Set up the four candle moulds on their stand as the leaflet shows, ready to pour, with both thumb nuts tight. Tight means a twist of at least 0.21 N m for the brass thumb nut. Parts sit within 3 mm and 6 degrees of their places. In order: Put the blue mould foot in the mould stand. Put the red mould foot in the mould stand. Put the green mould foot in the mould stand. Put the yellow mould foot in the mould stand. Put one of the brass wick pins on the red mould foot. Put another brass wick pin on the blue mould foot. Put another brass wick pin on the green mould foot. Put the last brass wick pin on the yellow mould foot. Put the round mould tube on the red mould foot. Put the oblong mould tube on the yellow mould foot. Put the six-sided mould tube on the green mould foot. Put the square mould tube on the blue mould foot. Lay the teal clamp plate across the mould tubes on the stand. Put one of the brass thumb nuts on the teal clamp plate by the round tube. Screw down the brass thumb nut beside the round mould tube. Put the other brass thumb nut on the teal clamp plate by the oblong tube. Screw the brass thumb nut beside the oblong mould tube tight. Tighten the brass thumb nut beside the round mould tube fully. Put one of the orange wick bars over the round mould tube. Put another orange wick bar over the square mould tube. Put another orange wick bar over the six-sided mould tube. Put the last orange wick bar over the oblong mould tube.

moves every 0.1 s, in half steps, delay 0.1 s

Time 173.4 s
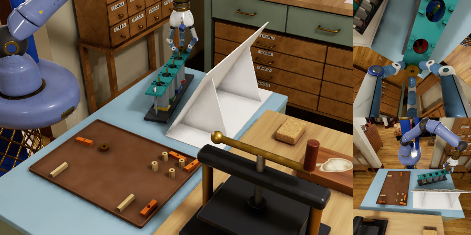C533 R503682636500600500412500547035t500475646i522513646m477513646e428599611

hold
Rt500502500i499499500m502499500
R500500498500510500500t500505500i497498500m504498500
R500500498500548500500e494502516
R500500500498588500500t500505500i497498500m504498500
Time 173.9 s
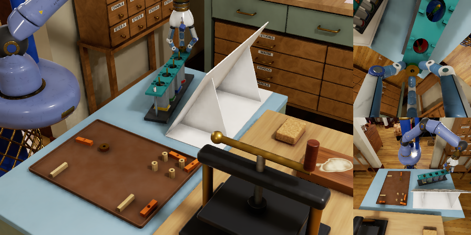C533 R503682636500600500416500554030t500478646i520512646m480511646e427599612

R500498502498608500500t500504500i501500500m504498500
R500500502500610498500t500500499m504498500
R498500500500610498500t500505498i495498498m504498498
R498498502500612500500t500509496i488495496m507495496
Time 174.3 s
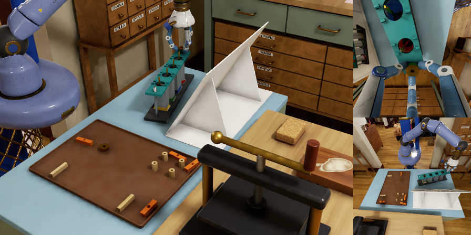C533 R503682636500600500467500595027t500479647i521511646m483510647e426599615

R498498500500612500500t500513495i486492494m511493494
R498498502500612500500m511493494e491506525
R498498502500610500500i490492495
R500498502500610498500
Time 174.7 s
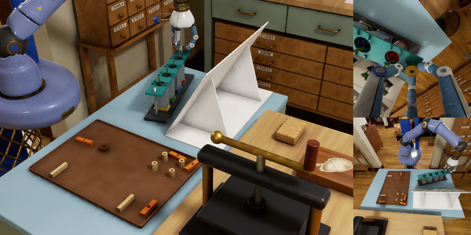C533 R503682635500600500556500583024t500479647i517511646m483509646e425601621

R500498502500612498500
R500498502500612500500
R500498502500610500500e494512523
R500498504500610498500
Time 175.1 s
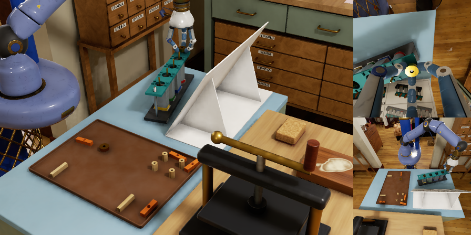C533 R503682635499600500599501516024t500479647i518511646m483509646e424603625

R500496504500612498500
R500498504500612500500
R500498504500610500500i491491495
R502496504500610498500e494514521
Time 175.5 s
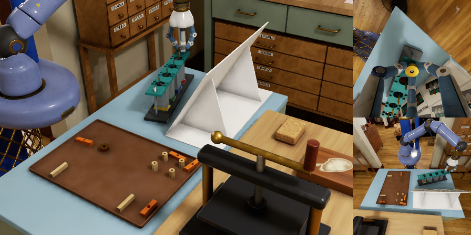C533 R502682635499600500579500439024t500480647i517511646m483510646e423605628

R502496504500612498500m513492493
R502496502498612498500
R502496502500610498500
R502496502500610498500
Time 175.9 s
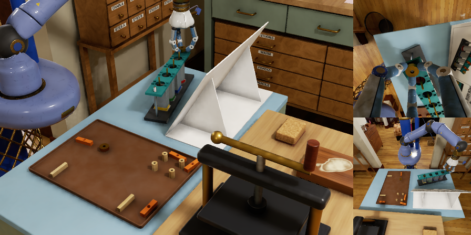C533 R502682635500600499509499400024t500480647i517511646m483510646e422607632

R502496502500612498500e500518518
R502496502500612500500
R502496502500612500500
R502496500500604498500t500508496i492492495m509492495
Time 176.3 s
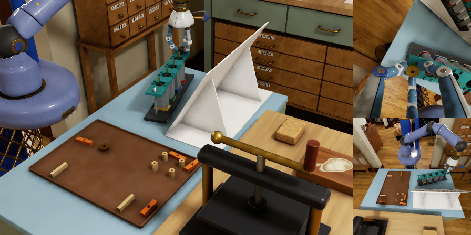C533 R502682636499600500433500425024t500481646i519511646m483511646e422611635

R502496500498566498500t500503499i497497499m503497499
Rt500499500i500501500m499500500
R502498500500494500500t500499500i500501500m498500500
R502500500502474500500t500498500i501501500m498500500
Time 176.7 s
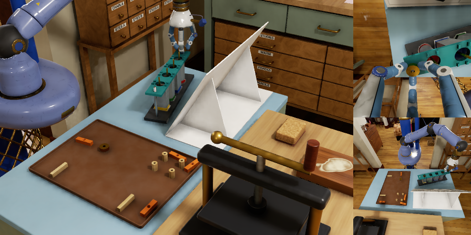C533 R502682636500600499410500457026t500480647i520512647m483512647e421612636

R500500500500440500500t500497500m498500500
R500500500500408500500t500496500i503501499m497501499e501492494
R500500500500394500500
R500500498500392502500t500498500i501500500
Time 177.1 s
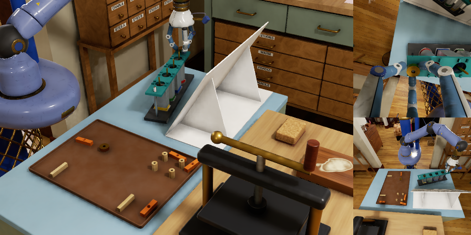C533 R503682636500600500442500418033t500476647i522513646m480512646e422610635

R498500498500390502500
R500500498500390500500t500499500m499500501
R500498500500390500500e501488488
R500498500500390502500
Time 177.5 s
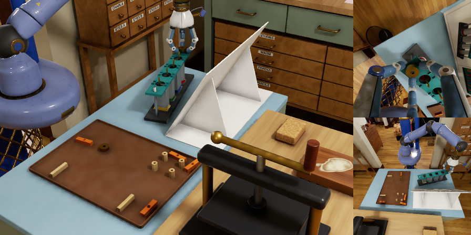C533 R503682636500600499519499402035t500474647i522513647m478513646e422607631

R500500500502390502500
R500500500502392500500
R498500500500392500500
R498498500500390500500e503490486
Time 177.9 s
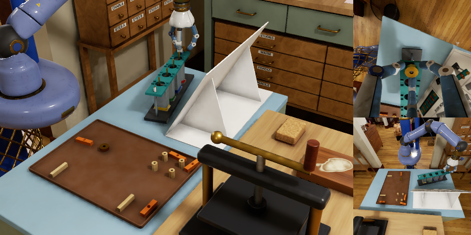C533 R503682636500600500584500446035t500474647i522513647m478513647e423604627

R500498500500390502500
R500500500500390502500
R500500500500390500500
R500500500500390500500
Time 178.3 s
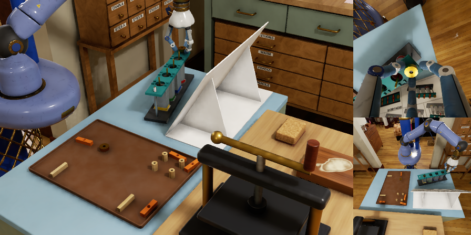C533 R503682636500600500597500523035t500474647i522513647m478513647e424602623

R500500500500390502500e506496484
R500498500500392502500
R498498500500392502500
R498498498500390500500
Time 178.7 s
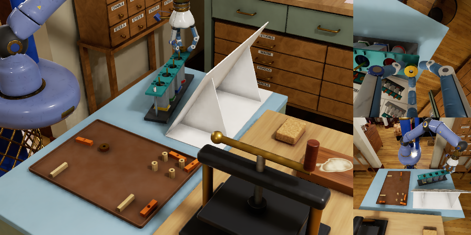C533 R503682636500600499559500581035t500474647i522513647m478513647e425601621

R500500500502390500500
R500500500500390502500e506498484
R500500500500390502500
R500500502500392502500
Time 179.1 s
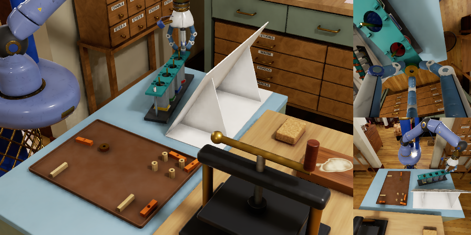C533 R503682636500600500482500598035t500474647i522513647m478513647e426599616

R500498500500392500500
R500500498500398500500
R498500500500434500500
R500500500
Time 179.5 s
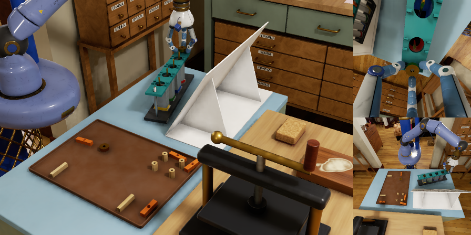C533 R503682636500600499418500557035t500474647i522513647m478513647e428599612

hold
hold
Rt500503500i498498500m503499500
R500500500500510500500t500505500i496497500m504497500e497502508
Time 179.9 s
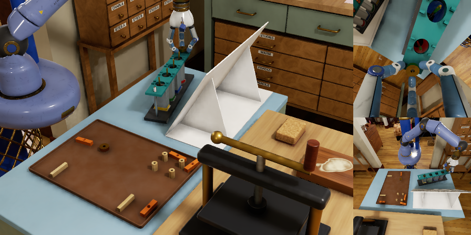C533 R503682636500600499412500548034t500475647i522513647m478513647e428599611

R500500500500548500500t500505500i496497500m504497500e494502516
R498500500500588500500t500505500i498499500m505497500
R498498500500608500500t500502499i496499499m502499499
R500498500500612498500t500506497i491496496m506497497
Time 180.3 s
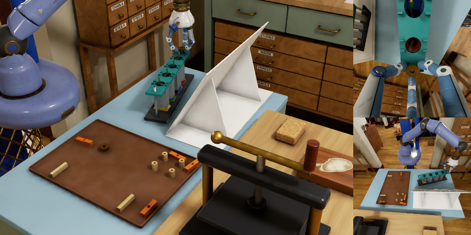C533 R503682636500600500449500586027t500479647i520511647m483510647e427599614

R500500500500610498500t500510495i487493494m511493494
R500498502500610500500t500511495i486493493m512492494e492506523
R500498502500612500500m511493494
R500498502500612500500
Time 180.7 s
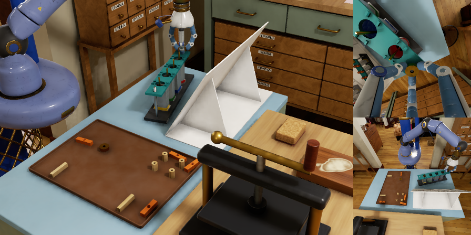C533 R503682636500600500528501596024t500479646i518510646m484509646e425600619

R498498502500610498500
R500498502500612498500t500511495i488493494
R500496502500612498500e494510523
R500496502500612500500
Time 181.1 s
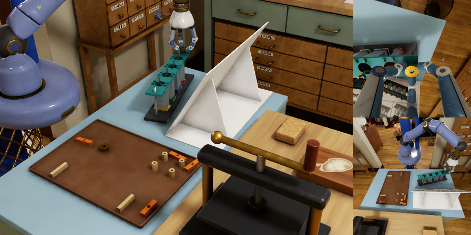C533 R503682635500600500589500545024t500479646i518509646m483509646e424602623

R500496502500610500500
R500496502500610498500i490493495m512493494
R500496502500610498500
R500496504500612498500e494512523
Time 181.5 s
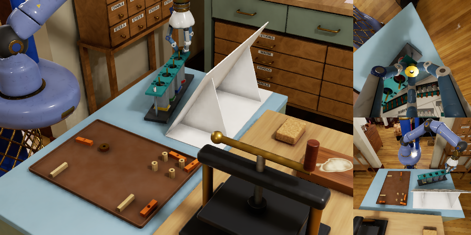C533 R503682635500600500597500475024t500479646i517510646m483509646e423603626

R500496504500612498500
R500496504500612498500
R502496502500610498500
R502496502500610500500
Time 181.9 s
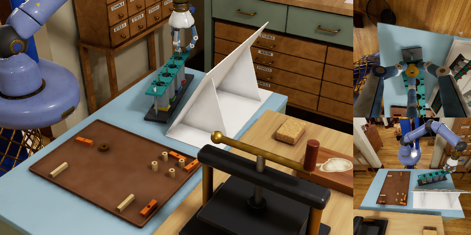C533 R502682635500600500539500408024t500480646i517510646m483510646e422606631

R502496502500612500500e498520520
R502496502500612498500
R502496502500610498500
R502496502500610498500i489491494m512490493
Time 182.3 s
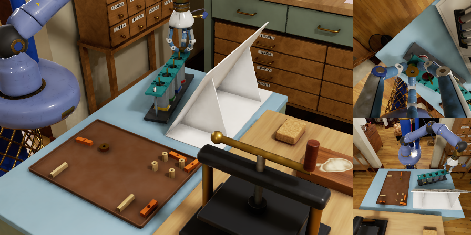C533 R502682636500600500460500409024t500481646i518511646m483511646e422609634

R502496502500612498500
R502496502500604498500t500507497i492493495m509492495
R502496502500568500500t500502499i497498498m503497498
Rt500499500i499500500m499500500
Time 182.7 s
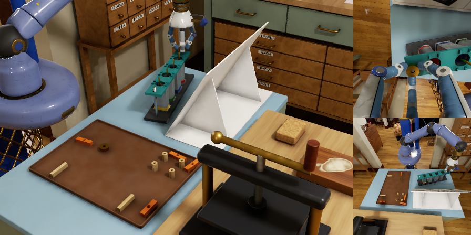C533 R502682636500600500410500456025t500481646i519511647m483511646e421611636

R502496500500494500500t500498500i500501500m498501500
R500498500500474500500t500498500i500500499m498500500e500502502
R500500500500440500500t500497500i501500499m498501500
R500502498500408500500i502500499m498501500
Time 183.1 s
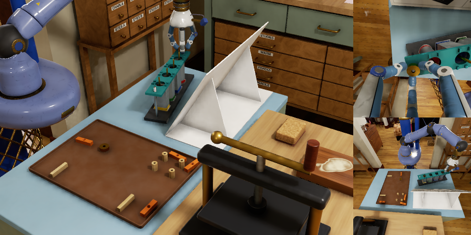C533 R503682636500600500416500445029t500479646i520513647m481512646e421612636

R500500498500392500500
R500500500500390500500i501500500
R498500500500390502500t500499500m499501500e501490488
R498500498500390502500t500498500m499500500
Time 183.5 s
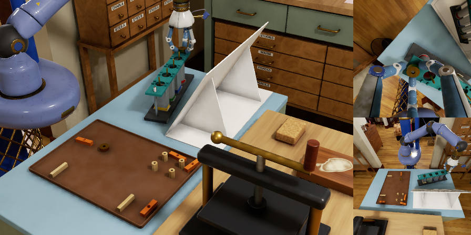C533 R503682636500600500489500401033t500476646i522513646m479513647e422608633

R500498500500390500500m499500500
R500498500500392500500t500499501
R500500500500392502500t500499501m499500500
R500500500500390502500e503492486
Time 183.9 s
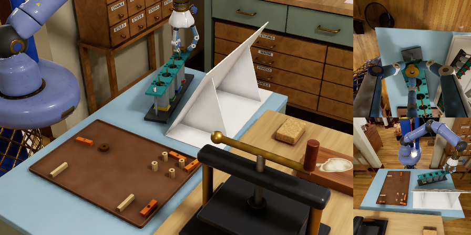C533 R503682636500600499556499417035t500475646i522513646m478513647e422606630

R500500498502390502500
R500498500502390500500
R500498498500390500500
R498500500500390502500
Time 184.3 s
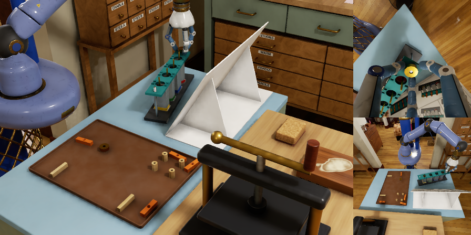C533 R503682636500600500600500494035t500474647i522513646m478513647e423603625

R500500500500392502500e505496486
R500500500500392500500
R498500502500390500500
R500498500500390502500
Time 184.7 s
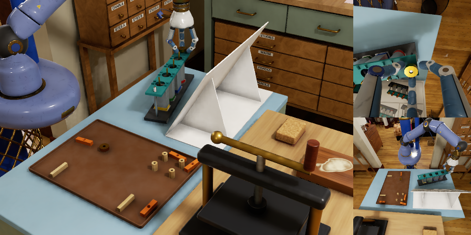C533 R502682636500600500574500567035t500474647i522513646m478513647e424601622

R502498498500390502500
R500500500500392502500
R498500500502392500500e503494486
R500500500502390500500
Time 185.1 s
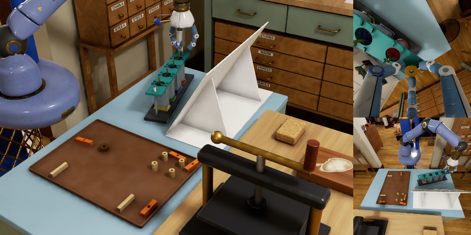C533 R503682636500600499512501599035t500474647i522513646m478513647e426600618

R500500500500390500500
R500498500500390500500
R498498500500392502500
R500500500500398502500
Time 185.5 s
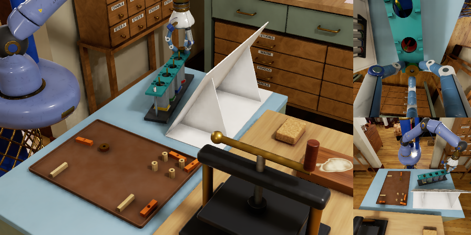C533 R503682636500600500429500571035t500474647i522513646m478513647e427599613

R500500500500434500500
hold
hold
hold
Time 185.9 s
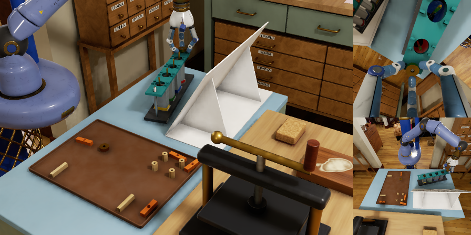C533 R503682636500600500412500548035t500474647i522513646m478513647e428599611

Rt500503500i498499500m503499500
R500500500500510500500t500505500i496498500m504497500
R500500500500548500500t500505500m504497500
R500500500500588500500t500505500i496498500m504497500e492502521
R498500500500608500500t500501500i499500500m501500500
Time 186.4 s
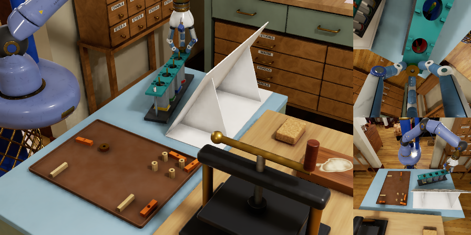C533 R503682636500600500426500567028t500478647i521511647m481510647e427599613

R498500500500610500500t500505497i493497497m505497497
R500500500500610500500t500510496i489494495m510495495
R500498502498612498500t500512494i486493493m513493493
R500498502498612498500i487493494m511493494e491506525
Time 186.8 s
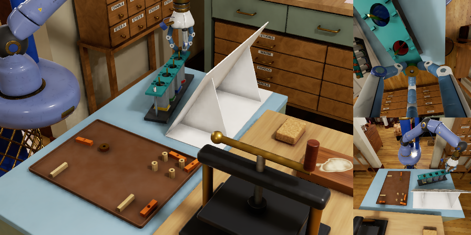C533 R503682636500600500498500600025t500479647i519510646m484510646e426600617

R498498502500612500500
R500496502500610500500i488494494
R500496502500610498500
R500496502500612498500e492508523
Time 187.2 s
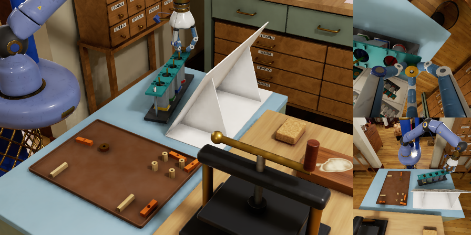C533 R503682635500600499571501570024t500479646i517510646m483509646e425601622

R500496502500612498500t500512495i490494495
R500496502500610500500
R500496502500610498500
R500496502500610498500
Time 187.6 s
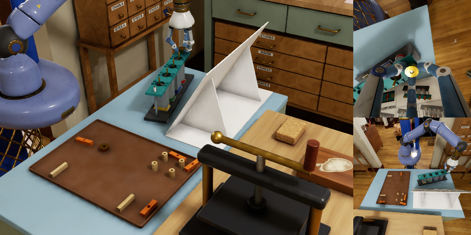C533 R503683635499600500600501496024t500479646i517510646m483509646e423603626

R500496502500612498500e494512521
R500496502500612500500i491492495m513493494
R502496504500612498500
R502496502500610498500
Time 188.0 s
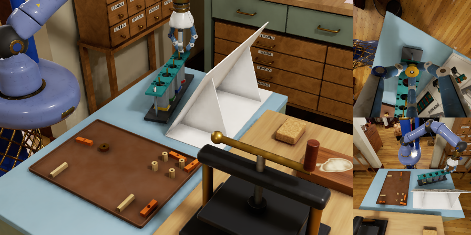C533 R502683635499600500572500431024t500480646i517511646m483510646e423605629

R502496502500610498500e496514520
R502496502500612498500
R502496502500612498500
R502496502500610500500
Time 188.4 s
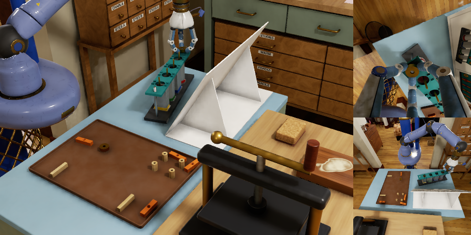C533 R502683636500600500488500401024t500481646i517511646m483511646e422609633

R502496502500610500500t500509496i490491494m512490493
R502496502500612498500e498518518
R502494500500604498500t500507497i491493496m509492495
R502496500498566500500t500502499i497498499m503498499
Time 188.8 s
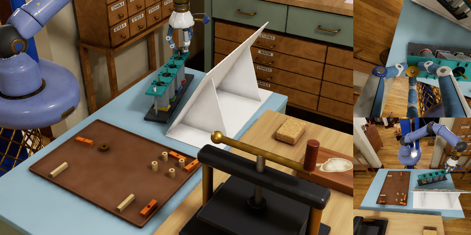C533 R502683636500600500420500440024t500481646i518511646m483511646e421612637

R502496500500524500500t500499500i500501500m499501500
R502496500500496500500t500499500i500501500
R500498500500474500500t500498500i501500499m498500500
R500500498500440500500t500497500i501500499m498501500
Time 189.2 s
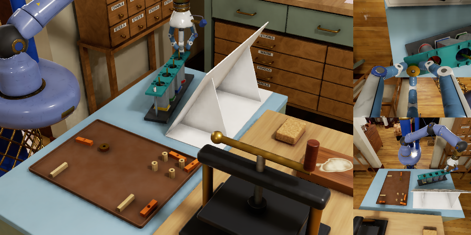C533 R503682636500600500411500455028t500480646i520513647m482513646e422612637

R500500498500408500500t500497500i502501499m497501500
R500500500500392500500i502501500e501488490
R500500500500390500500i501500500
R498500500500390500500t500499500m499500500
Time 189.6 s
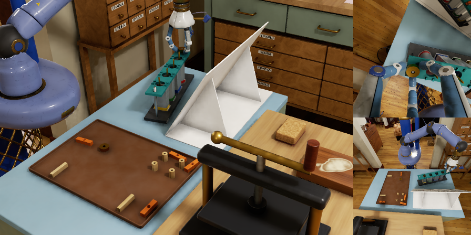C533 R503682636500600500460500408033t500476646i522513646m479513646e422609634

R498500498500392500500t500498500m499500500
R500498500500390502500e503490486
R500498500500390502500m499500500
R500500500500390502500
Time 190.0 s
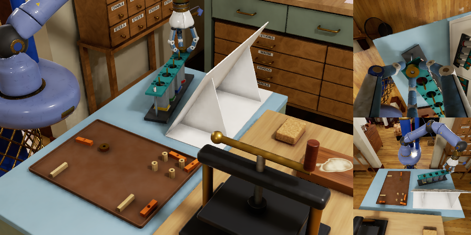C533 R503682636500600499538499408035t500475646i522513646m478513647e422606631

R500500500502390500500
R500500498502392500500
R500500500500392500500e503492486
R498498500500390502500
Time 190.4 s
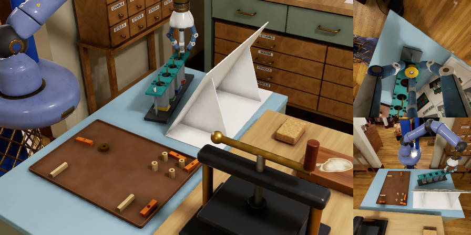C533 R503682636500600500593500464035t500474646i522513646m478513647e423603627

R498500500500390502500
R500498498500392500500
R500498500500390500500
R500500500500390502500e505496486
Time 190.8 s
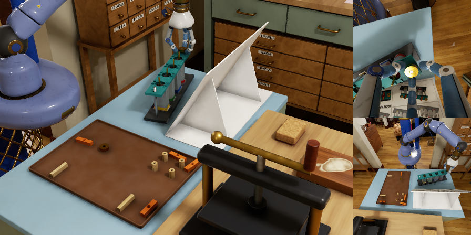C533 R503682636500600500594500533035t500474646i522513646m478513647e424602623

R500500500500392502500
R500500502500390502500
R500498500500390500500
R500500500502390500500
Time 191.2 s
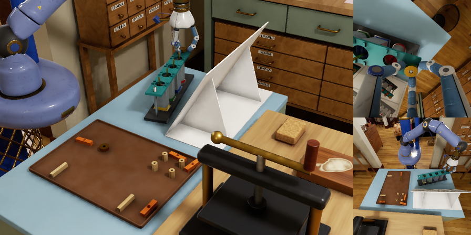C533 R503682636500600499532501595035t500474646i522513646m478513647e425600619

R498500500500392502500
R500500500500392502500e506500484
R500498500500390500500
R498500500502390500500
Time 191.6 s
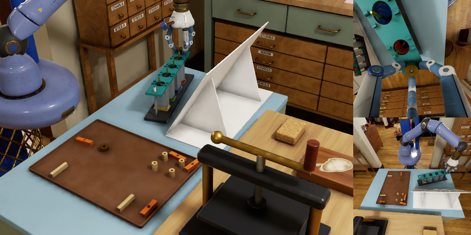C533 R503682636500600499463500593035t500474646i522513646m478513647e427600615

R498498500502398500500
R500500500500436500500
R500500500500476500500
R500500500
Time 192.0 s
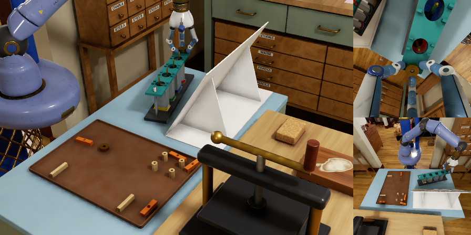C533 R503682636500600500412500548035t500474646i522513646m478513647e428599611

hold
Rt500502500i499499500m502498500
R500500500500502500500t500504500i497498500m504497500
R500500500500510500500
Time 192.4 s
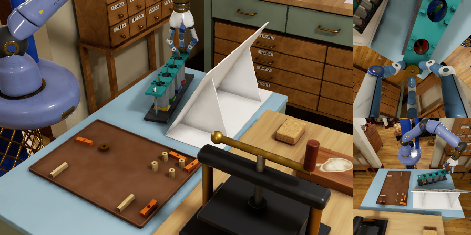C533 R503682636500600500412500548032t500476646i521512646m479512647e428599611

R500500500500548500500t500504500i497498500m504498500
R500498500500588500500t500504500i501500500m505498500e492502523
R500498500498608500500t500501499i498500499m502499499
R498500500498610500500t500505498i492497497m506496497
